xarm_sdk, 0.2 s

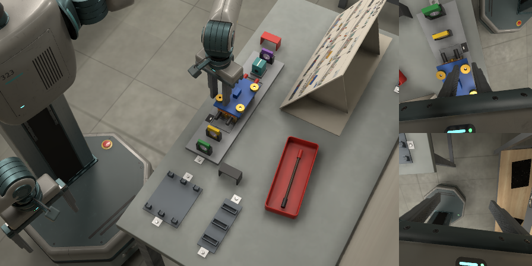R 436 -221 1024, 0 0 -100, 0 -100 0, 128. L 448 364 953, 0 0 -100, -100 -7 0, 34. Base. Camera 1054 -259 2198, -39 34 -86, 72 69 -5
right.set_servo_cartesian([436.3, -221.0, 1024.4, 179.9, 0.1, -0.1])
right.set_gripper_position(850)
left.set_servo_cartesian([448.0, 363.6, 952.9, -179.8, -0.2, -85.9])
left.set_gripper_position(223)
base.move(0.0, 0.0, 0.0)

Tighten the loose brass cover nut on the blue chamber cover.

right.set_servo_cartesian([436.3, -221.0, 1024.4, 180.0, 0.2, -0.1])
left.set_servo_cartesian([448.3, 363.6, 952.8, -179.8, -0.3, -118.9])
left.set_gripper_position(84)
base.move(-0.1, 0.1, 0.0)
